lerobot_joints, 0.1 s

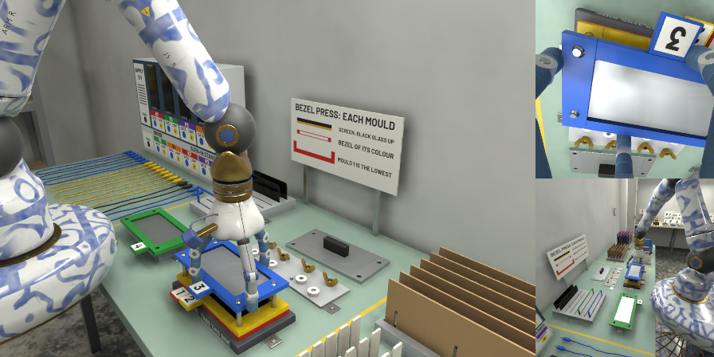R joints 40 27 4 123 -3 30 -113, 363 -225 82, 0 1 -100, 19 98 1, 118, tips 0 -66 149, 59 32 148, -60 33 148. Torso joints 574. Base. Camera 96 -732 473, 51 78 -35, 83 -55 -2
{"j1.pos": 40.1, "j2.pos": 27.2, "j3.pos": 3.8, "j4.pos": 123.2, "j5.pos": -2.8, "j6.pos": 29.9, "j7.pos": -113.4, "grip.pos": 83, "thumb_x.pos": 0.0, "thumb_y.pos": -66.2, "thumb_z.pos": 148.6, "index_x.pos": 58.8, "index_y.pos": 31.9, "index_z.pos": 148.1, "middle_x.pos": -59.8, "middle_y.pos": 33.0, "middle_z.pos": 148.3, "t1.pos": 573.6, "forward.pos": 0.0, "left.pos": 0.0, "turn_left.pos": 0.0}

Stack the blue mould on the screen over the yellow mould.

{"j1.pos": 40.4, "j2.pos": 27.7, "j3.pos": 3.9, "j4.pos": 123.3, "j5.pos": -2.7, "j6.pos": 29.4, "j7.pos": -113.6, "grip.pos": 73, "thumb_x.pos": 0.0, "thumb_y.pos": -53.5, "thumb_z.pos": 149.7, "index_x.pos": 33.8, "index_y.pos": 22.9, "index_z.pos": 149.1, "middle_x.pos": -34.8, "middle_y.pos": 24.0, "middle_z.pos": 149.3, "t1.pos": 573.7, "forward.pos": -0.1, "left.pos": 0.0, "turn_left.pos": 0.0}
